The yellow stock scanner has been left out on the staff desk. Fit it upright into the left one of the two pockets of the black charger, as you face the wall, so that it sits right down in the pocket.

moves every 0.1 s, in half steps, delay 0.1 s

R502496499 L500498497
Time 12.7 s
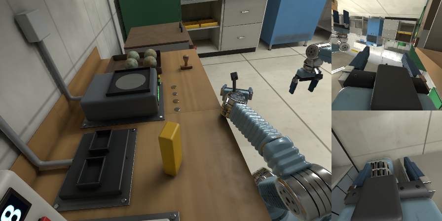C539 R671657469500600500600500505094e688600390 L569618431536529589407499538094e568601302

R500492500 L500492497
R499478498e500482500 L502478499e500482500
R499460498e500464500 L500458500e498464501
R500446497e500452500 L499446498e501450502
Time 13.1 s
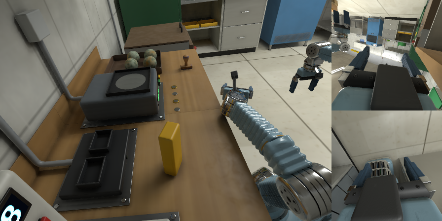C539 R671654469500600500600500505094e688600391 L569615431536529589408499538094e568600302

R502444499e498452501 L500444497e503452500
R502448499e500454500 L502448499e501452502
R500460497e500454500 L502460499e494454499
R499478498e500470500 L499478498e494470499
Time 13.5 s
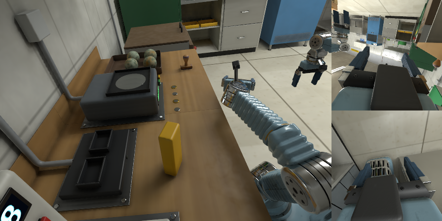C539 R671644469500600500600500505094e688588391 L569605431536529589408499538094e568589302

hold
hold
R502496499
hold
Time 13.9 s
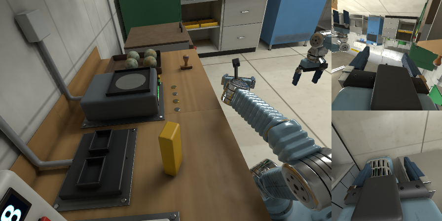C539 R671643469500600500600500505094e688586391 L569604431536529589407500538094e568587302

hold
L484488493506498511500
L466476486510494522500
L443466477516490536500
L428460471519486546500
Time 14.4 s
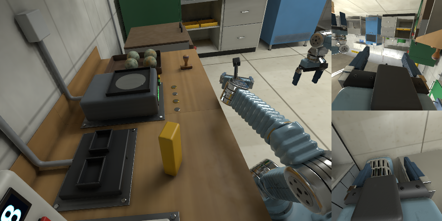C539 R671643469500600500600500505094e688586390 L565601430531528591407489536094e569588300

L416458462521484558500
L416456457522484562500
L421458450519486565500
L426460444517486566500
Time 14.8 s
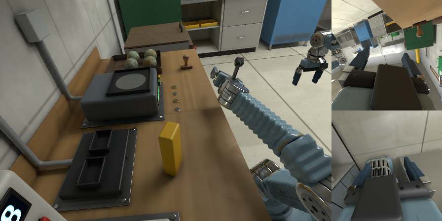C539 R671643469500600500600500505094e688586391 L549594423512523596416451523094e573592294

L434464437513486567500
L442468431508486568500
L450474425504488569500
L458480419498490568500
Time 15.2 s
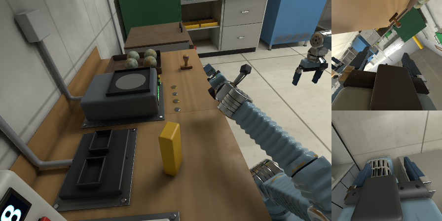C539 R671643469500600500600500505094e688586391 L537588411495517598445417511094e577598286

L467486411493490567500
L473492403486490568500
L478498397479490566500
L483502393472490561500
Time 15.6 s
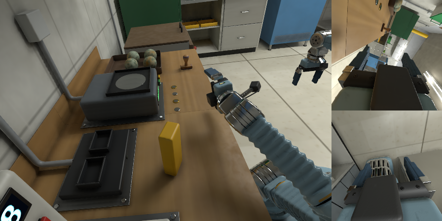C539 R671643469500600500600500505094e688586391 L530586393481517597487402514094e584607278

L488506389464488557500
L491508389459486554500
L489510388455486552500
L486512390451486547500
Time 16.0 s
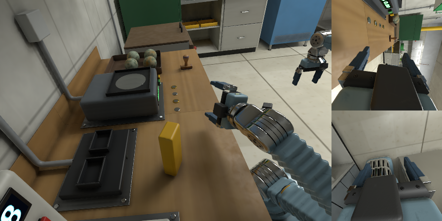C539 R671643469500600500600500505094e688586391 L528587372465528589522410537094e595615274

L482510391448484544500
L479508394446482541500
L476504396445482540500
L470502399443482538500
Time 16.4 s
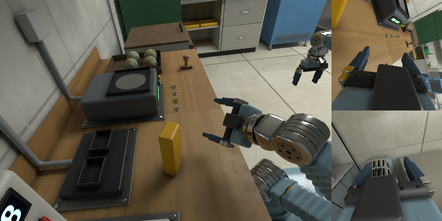C539 R671643469500600500600500505094e688586391 L524590351446542573541437566094e603619275

L463498404442480536500
L459496407444480535500
L460492422451482532500
L463490435460486527500
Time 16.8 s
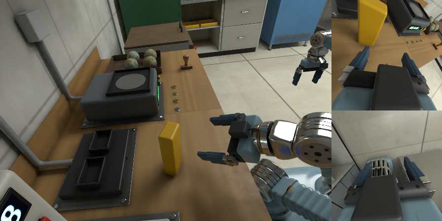C539 R671643469500600500600500505094e688586391 L517590333427548548542477588094e607619277

L471490454471488521500
L479492468478492515500
L489496483488494507500
hold
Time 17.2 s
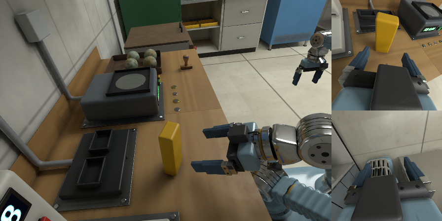C539 R671643469500600500600500505094e688586391 L512588325418546534538499592094e609618278

hold
hold
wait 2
L499496498
hold
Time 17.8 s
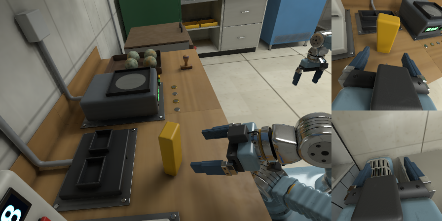C539 R671643469500600500600500505094e688586391 L512588324417546533537500593094e609618278

hold
hold
L478494505
L456490510499502498500e460474499
L429488516499502496500
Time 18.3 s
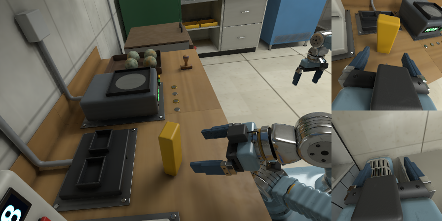C539 R671643469500600500600500505094e688586391 L509587325417546533537500593094e606615278

L415490519498502494500
L416498524499502496500
L429504524499502498500
L451506516499502498500
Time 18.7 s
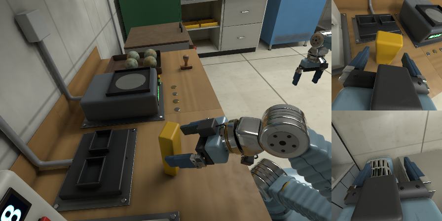C539 R671643469500600500600500505094e688586391 L494587329420549534539500592094e594607280

L468506511
L484502505
L494500502
hold
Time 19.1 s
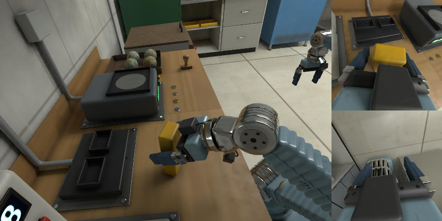C539 R671643469500600500600500505094e688586391 L488588331421550534540500592094e591606281

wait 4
L500496497
hold
hold
hold
L500498497500500500460
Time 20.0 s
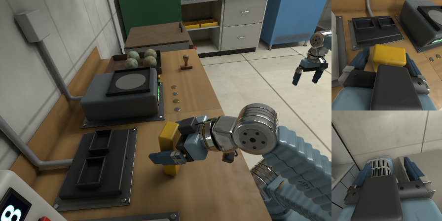C539 R671643469500600500600500505094e688586391 L488588331420550534540500592094e591606281

L500498497500500500460
L502498499500500500460
L500498500500500500460
L500498500500500500490
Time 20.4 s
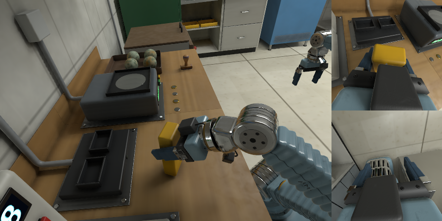C539 R671643469500600500600500505094e688586391 L488588331420550534540500592065e591606281

L500498500500500500490
L499490498500500500490
L496474498
L483454495501496502500
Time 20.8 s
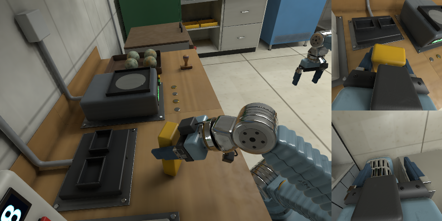C539 R671643469500600500600500505094e688586391 L488587331421550534540500592064e591605281

L465442492501490502500
L442438485500482500500
L422442480500476500500
L407452477501472502500
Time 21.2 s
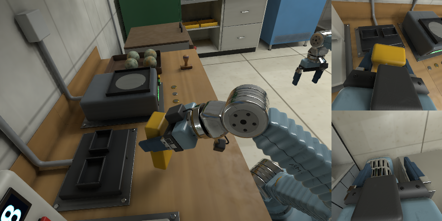C539 R671643469500600500600500505094e688586391 L478576329418551526531500595064e583596289

L399462476501468502500
L396472473500468503500
L396478473500468503500
L396486473500470503500e425472563
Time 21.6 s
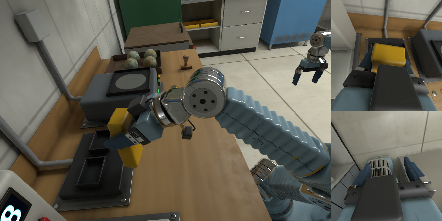C539 R671643469500600500600500505094e688586391 L460571326414551512513500599064e574588299

L396494476498472501500e421480561
L407502480498478501500
L422506483501486502500
L443508487501494502500
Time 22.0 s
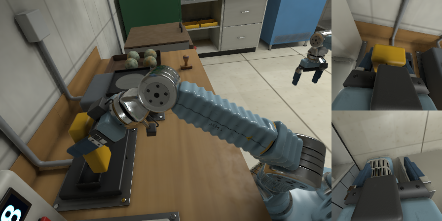C539 R671643469500600500600500505094e688586391 L439571322414550497496500600064e557584312

L462508492
L478506495
hold
hold
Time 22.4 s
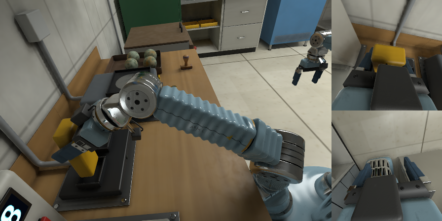C539 R671643469500600500600500505094e688586391 L433573321414550496496500600064e552584314

hold
hold
L503496497
hold
L505496496
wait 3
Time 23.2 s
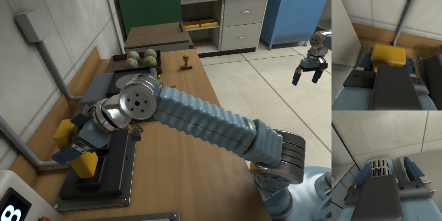C539 R671643469500600500600500505094e688586391 L434573320414550496496500600064e553584314

hold
L503498500
L504502502498498501500
L504506502
L504508499
L503508497
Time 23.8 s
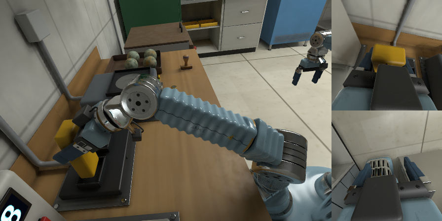C539 R671643469500600500600500505094e688586391 L434574321413550495495501600064e554584314

L503508497
L503508497
L505508496
L503508497
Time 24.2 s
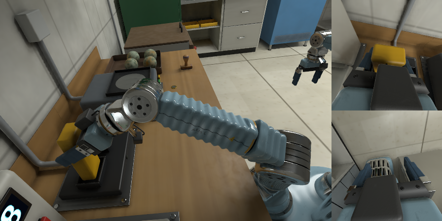C539 R671643469500600500600500505094e688586391 L434577321413550495495501600064e555584313

L503508497
L502510499
L503508497
L503508497
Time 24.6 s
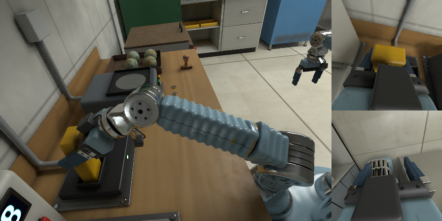C539 R671643469500600500600500505094e688586391 L434579321413550495495501600064e556584312

L503508497
L502508499
L502496499
hold
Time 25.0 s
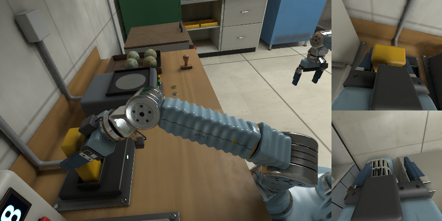C539 R671643469500600500600500505094e688586391 L434580321413549495495500600064e557584312

hold
hold
hold
hold
L500496497500500500529
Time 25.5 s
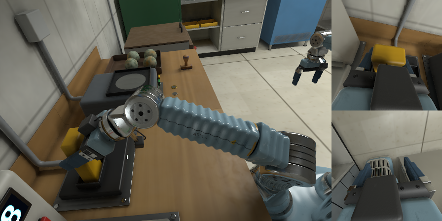C539 R671643469500600500600500505094e688586391 L434580321413550495495501600064e557584312

hold
hold
hold
hold
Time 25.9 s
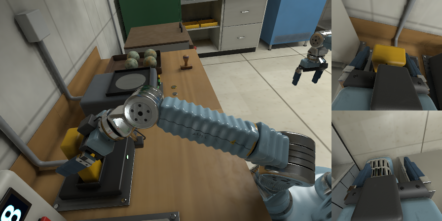C539 R671643469500600500600500505094e688586391 L434580321413550495495501600093e556584312

hold
L512494498
L527486499
L548476500
L568468502
L582462503
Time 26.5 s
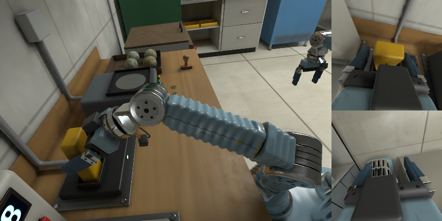C539 R671643469500600500600500505094e688586391 L438578321413550495495501600093e560584311

L589460503
L584462502
L568468502
L550476501
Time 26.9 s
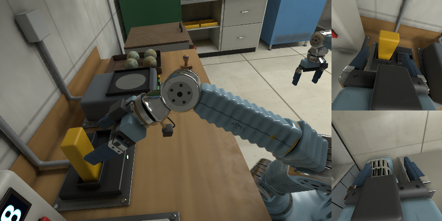C539 R671643469500600500600500505094e688586391 L454572322413549495495501600093e571584308

L526488500
hold
hold
hold
